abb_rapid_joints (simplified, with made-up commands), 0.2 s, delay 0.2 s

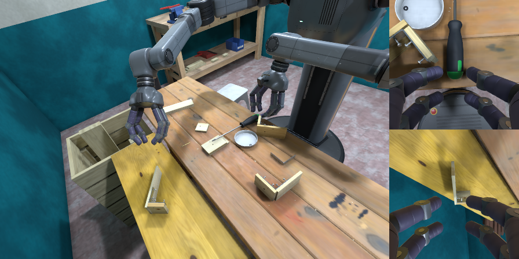R joints 85 32 -90 72 96 -45 -104, 884 -71 883, 43 50 -75, -76 65 0, 36, tips 22 -27 176, 22 27 176, -22 27 176, -22 -28 176. L joints 71 42 -89 131 -129 88 -7, 413 16 784, 36 -3 -93, -8 -100 0, 34, tips 22 27 176, 22 -26 176, -22 -26 176, -22 26 176. Torso joints 545. Camera 931 412 1304, -31 -66 -68, -82 55 -17
T_ROB_R: MoveAbsJ [85.0,32.3,-90.5,71.7,96.1,-45.4,-104.0], v10, fine, tool0;
T_ROB_R: g_MoveTo 35.8;
T_ROB_R: Set_thumb [22.0,-27.5,175.8];
T_ROB_R: Set_index [22.1,27.5,176.0];
T_ROB_R: Set_middle [-22.1,26.9,176.2];
T_ROB_R: Set_ring [-22.1,-27.5,175.9];
T_ROB_L: MoveAbsJ [70.8,42.5,-88.6,130.7,-129.2,88.2,-6.5], v10, fine, tool0;
T_ROB_L: g_MoveTo 33.7;
T_ROB_L: Set_thumb [22.0,26.5,175.7];
T_ROB_L: Set_index [22.1,-26.4,176.1];
T_ROB_L: Set_middle [-22.1,-25.9,176.2];
T_ROB_L: Set_ring [-22.1,26.1,176.2];
Set_torso [545.3];

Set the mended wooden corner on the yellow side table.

T_ROB_R: g_MoveTo 35.5;
T_ROB_R: Set_thumb [22.0,-27.6,175.7];
T_ROB_R: Set_index [22.1,27.1,175.9];
T_ROB_R: Set_middle [-22.1,26.8,176.3];
T_ROB_R: Set_ring [-22.1,-27.9,176.2];
T_ROB_L: MoveAbsJ [75.6,42.2,-81.6,132.8,-119.7,94.1,-7.3], v300, fine, tool0;
T_ROB_L: Set_thumb [22.0,26.5,175.6];
T_ROB_L: Set_index [22.1,-25.9,176.4];
T_ROB_L: Set_middle [-22.1,-26.1,176.2];
T_ROB_L: Set_ring [-22.1,25.7,176.2];
